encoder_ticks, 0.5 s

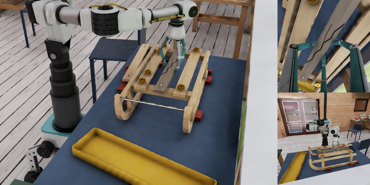R joints 101 28 -96 74 -84 88 -130, 625 -76 174, 0 0 -100, 100 -7 0, 62, tips 0 -36 202, 32 19 200, -33 19 200. Torso joints 292. Base. Camera 795 -1445 907, -20 82 -54, 97 24 1
3198,2363,953,2890,1094,3054,566,62,0,-36,202,32,19,200,-33,19,200,292,0,0,2048

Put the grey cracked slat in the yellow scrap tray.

3215,2363,961,2891,1102,3071,567,47,0,-19,199,25,5,197,-25,6,197,292,0,0,2048
